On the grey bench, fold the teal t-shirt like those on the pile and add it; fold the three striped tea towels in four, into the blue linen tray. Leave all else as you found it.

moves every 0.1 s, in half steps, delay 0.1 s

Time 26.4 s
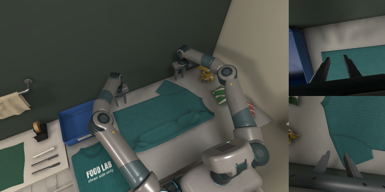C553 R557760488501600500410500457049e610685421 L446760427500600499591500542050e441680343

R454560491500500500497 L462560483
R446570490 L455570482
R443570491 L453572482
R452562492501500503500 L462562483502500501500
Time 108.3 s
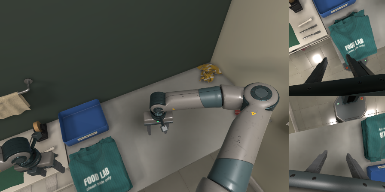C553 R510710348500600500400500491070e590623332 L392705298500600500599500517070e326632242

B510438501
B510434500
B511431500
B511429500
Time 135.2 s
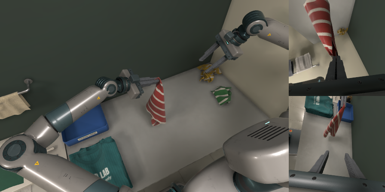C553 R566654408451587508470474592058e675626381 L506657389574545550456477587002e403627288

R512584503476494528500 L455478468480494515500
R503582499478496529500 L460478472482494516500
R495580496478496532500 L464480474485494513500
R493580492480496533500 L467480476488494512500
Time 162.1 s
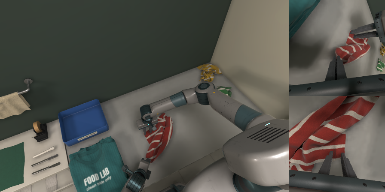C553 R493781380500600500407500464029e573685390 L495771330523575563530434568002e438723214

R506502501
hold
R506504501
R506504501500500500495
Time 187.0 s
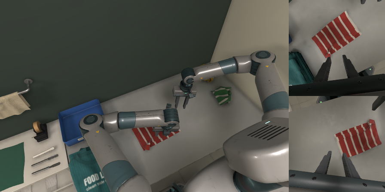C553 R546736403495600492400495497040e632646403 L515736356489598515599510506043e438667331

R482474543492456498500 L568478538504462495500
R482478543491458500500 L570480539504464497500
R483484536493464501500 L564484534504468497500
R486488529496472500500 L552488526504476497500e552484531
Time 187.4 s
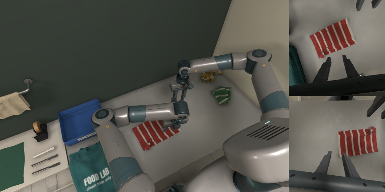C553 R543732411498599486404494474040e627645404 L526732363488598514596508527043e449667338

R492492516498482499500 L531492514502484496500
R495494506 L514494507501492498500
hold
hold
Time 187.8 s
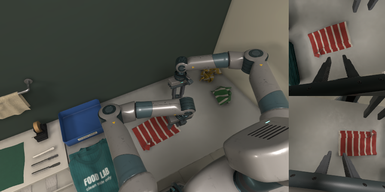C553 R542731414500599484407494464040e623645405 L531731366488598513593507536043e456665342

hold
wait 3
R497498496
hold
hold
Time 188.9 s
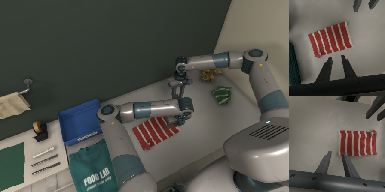C553 R542731414500599484407494464040e623645405 L528732366488598513594507534034e454665341

R498498510 L414542500495522497500
R499498513 L413550501495524497493
R499498513498500499500 L415554502495524497500
R499498513 L420560505495526496493
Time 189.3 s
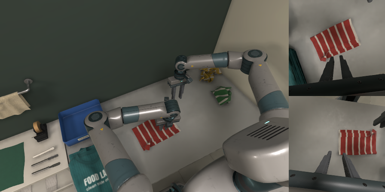C553 R542731416499599483407493464040e622645405 L515739366491599512597506522021e442667334

R496498514497500501500 L424566506495526496500
R496498514497498501500 L430572509495526497495
R493498514 L437578512495528497500
R493498514498500499500 L442580515495528497500
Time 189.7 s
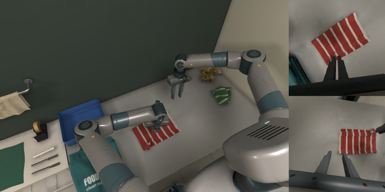C553 R541731419499598481407492464040e621646405 L503750368495599509600505508008e432670325

R493498514 L449584518495528497500
R493498514 L457586517494526499492
R492496516 L466590515496526500500
R492496516 L475590510496524500500
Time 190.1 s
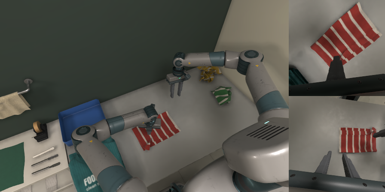C553 R540731422499598481407492465040e619646405 L495764371497600506600503492000e429674321

R491498514 L488582503
R493498510 L495564496
L504540486
R499498502 L509518480
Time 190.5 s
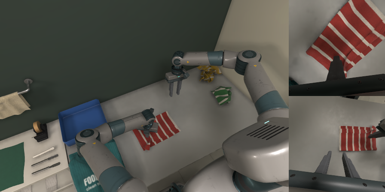C553 R539731424499598481407492464040e617646405 L493777372498600504599503483000e431680320

L515504472
R501498498 L521500465
L526498464
L531498466
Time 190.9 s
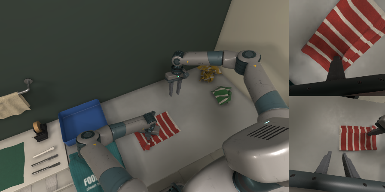C553 R539731425499598481407492464040e616647405 L495779368498600505599503483000e431682319

L537498473
L543498483
L545500494
L545500508
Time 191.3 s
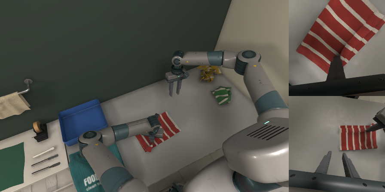C553 R539731425499598481407492464040e616647405 L501779364498600505599503483000e433684319

L543498516
L543498518
L543498518
L543498518
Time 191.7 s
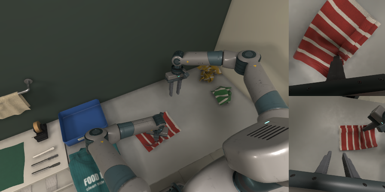C553 R539731425499598481407492464040e616647405 L508779366498600505599503483000e438685323

L543498518
L543498518
L542498519
L542498519
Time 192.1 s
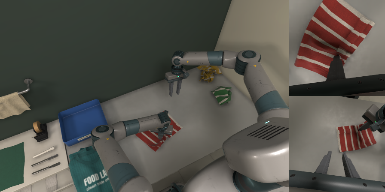C553 R539731425499598481407492464040e616647405 L515779370498600505599503483000e444686327

L542498519
L542498519
L542498519
L541498521
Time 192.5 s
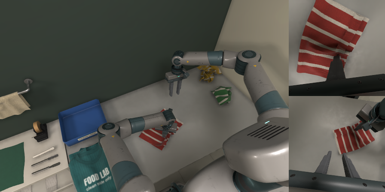C553 R539731425499598481407492464040e616647405 L522779373497600505599503483000e451687331

L542498519
L542498519
L542498519
L542498519
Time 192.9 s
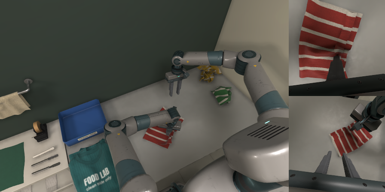C553 R539731425499598481407492464040e616646405 L529779377497600505599503483000e457687335

L541498521
L542496519
L541498521
L542498519
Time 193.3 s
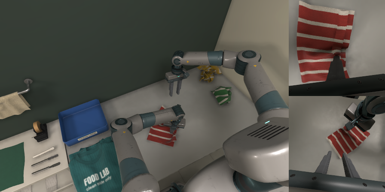C553 R539731425499598481407492464040e616646405 L535779380498600505599503483000e464688338

L542498519
L542498519
L542496519
L542498519
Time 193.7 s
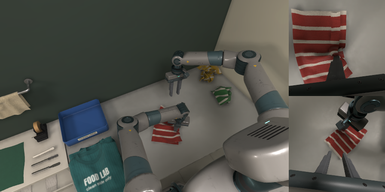C553 R539731425499598481407492464040e616646405 L542779384498600505599503483000e472688340

L542498519
L540498519e548508507
L534498516
L528496511
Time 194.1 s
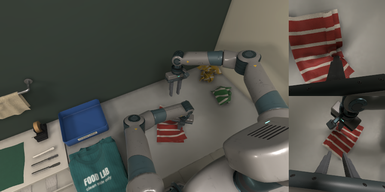C553 R539731425499598481407492464040e616646405 L549779388498600505599503483000e479688342

L523490507502496501500
L521480503503488504510
L518466500506478505507
L515454496507470508507
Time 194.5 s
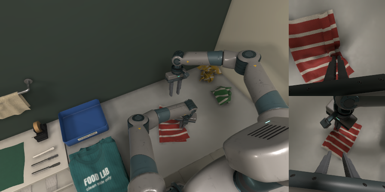C553 R539731425499598481407492464040e616646405 L553777389496600505599504486010e484688343

L511444492508466506500
L505440489508464506511
L497436488509462504500
L492436485509462504511
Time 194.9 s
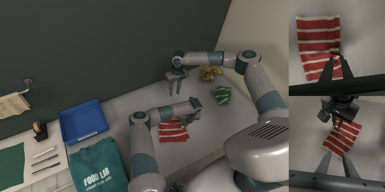C553 R539731425499598481407492464040e616646405 L555769388492599509600508505024e486685345

L484434482509462504500
L478434481509462504505
L475440482509468504500e479486501
L475452484507474503500
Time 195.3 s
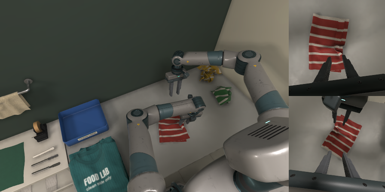C553 R539731425499598481407492464040e616646405 L552759386487599512596509527040e483681346

L482468487504484502500
hold
hold
hold
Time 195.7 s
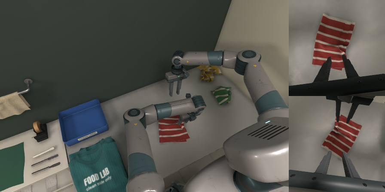C553 R539731425499598481407492464040e616646405 L550754384485598513593509536040e481680346

hold
R499500497500506500500 L495496496500498500500
R501504498503514499500 L490492493501494498500
R504510497504526497500 L482486492500488496500
R505514498505536494500 L476482489500484496500
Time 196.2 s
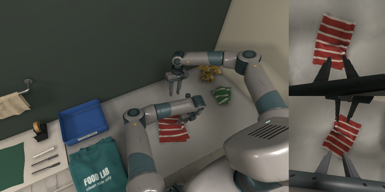C553 R539732425499598481405493468040e616647405 L549753384485598512592509537040e480680346

R506516496505542494500 L472482489500482496500
R507518499505544494500 L471482486501480494500
R507520499505544494500 L468482487501480494500
R507520499505546494500e500502500 L468482489501480494500
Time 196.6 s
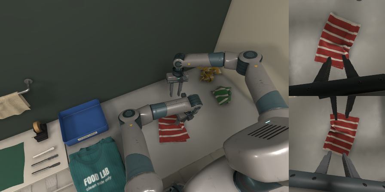C553 R540735425498599484401497490040e618647405 L545751383487599511588506547040e475680345

R506520496505546494500 L468482489501480494500
R508520497505546494497 L465482490501480494497
R506520496507544494500 L465482490499480493500
R508522497505544494500 L464484492499480493500
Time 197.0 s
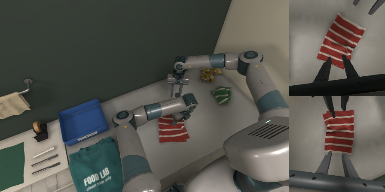C553 R541739425498599487401500516037e619647405 L540748381490599510583503556037e469680343

R508522497505544494500 L464486492499480493500
R508522497505544494500 L463486494501480494500
R508522497505544494500 L461488493500480496500
R508522497507544494500 L461488493500480496500
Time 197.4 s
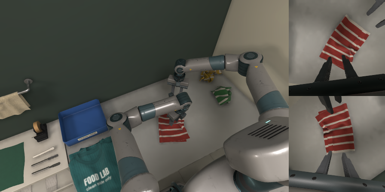C553 R543742425499600491408503539037e620648405 L534746381492599509576500565037e462680340

R508524497505546494500 L460488492500480496500
R509524495505546494500 L460488492501480494500
R507524494505546494500 L460490492499480493500
R507524494505544494500 L459490494498476490500e461514475
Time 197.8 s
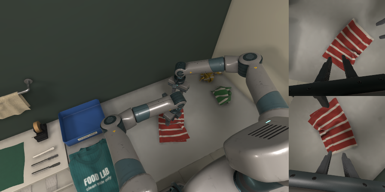C553 R544747425501600493421505561037e620650405 L528744380494600508568498573037e456680337

R507524494504544495500e491508500 L459492494496472489500
R507522494504544497500 L457492493495470487500
R507520494504546500500 L454492494493468486500
R508520493504546502500 L453492496493466486500
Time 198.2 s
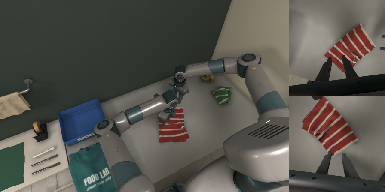C553 R545751425502600495439505579037e620651404 L521743379500600505556496583037e450682333

R508522493504546502500 L451492497493466486500
R508522493502546501500 L450492499493466486500
R508524493503546499500 L449492500493466486500
R508526493503546499500 L448494502493466486500
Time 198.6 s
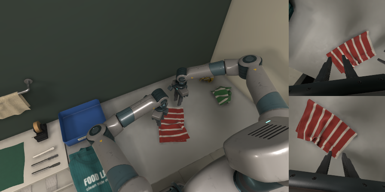C553 R547755424500600497461503592037e622653404 L513742379507600502539495592037e442683327

R506528492504544500500 L448494502493466486500
R506530492504544500500 L450494503492466485500
R505536494504544500500 L452494504492466485500
R505542494502544501500 L455496507493466486500
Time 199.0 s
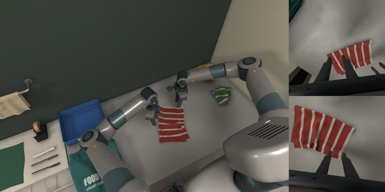C553 R548759423500600499486501599037e623656404 L505741380515599500521497598037e436684321

R502556496502538501500 L456496508494472489500
R501568498502530501500e479538497 L458498509495478491500
R501572498e473544496 L465498508
R501564498e478536496 L472498507
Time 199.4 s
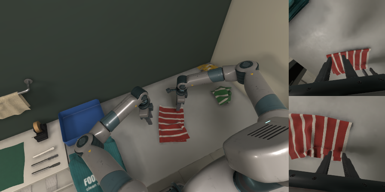C553 R548769423500600499506501600037e622661403 L498741382521598499505500600037e431685317

R501542498e485530495
hold
hold
hold
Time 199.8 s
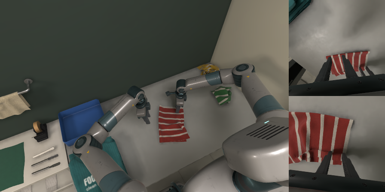C553 R548776423500600500508500600037e620666402 L495741383522598499504500600037e430685316

hold
R499500497
R499506497
R499514497
R501518498
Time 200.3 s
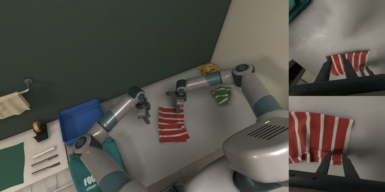C553 R548776423500600500508500600037e620666402 L495741383522598499504500600037e430685316

R501514498
hold
R501502498
R501502498
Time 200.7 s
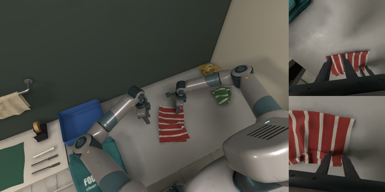C553 R548779423500600500508500600037e619668402 L495741383522598499504500600037e430685316

hold
hold
R500498496500500500493
R500500496
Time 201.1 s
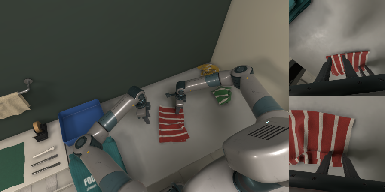C553 R548780423500600500508500600037e619668402 L495741383522598499504500600037e430685316

R501500494500500500490
R501500494500502500494
R499500493500502500496
R499502493
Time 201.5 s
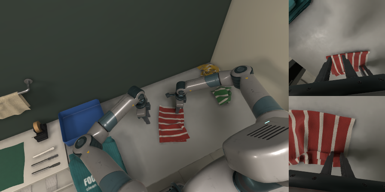C553 R548780423500600500508500600024e619668402 L495741383522598499504500600037e430685316

R499502493500500500491
R499502493
R501502494500500500495
R502502492500500500495
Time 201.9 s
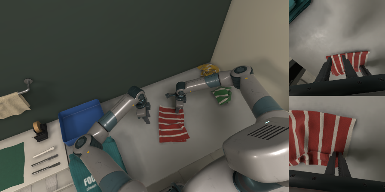C553 R548780422500600500509500600009e619669402 L495741383522598499504500600037e430685316

R502500492
R500502491
hold
R501502494
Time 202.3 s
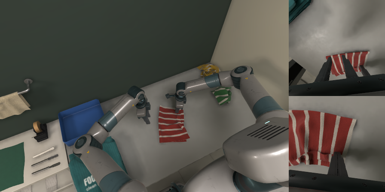C553 R548780421500600500509500600000e619669402 L495741383522598499504500600037e430685316

R501500494
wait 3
R501502498
R499500502
R499500506
R499500511
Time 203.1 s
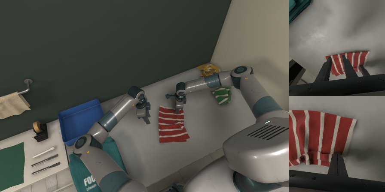C553 R548780421500600500509500600000e619669402 L495741383522598499504500600037e430685316

R499500513 L499498497500498500500
R500500515
R499500517
R499500517
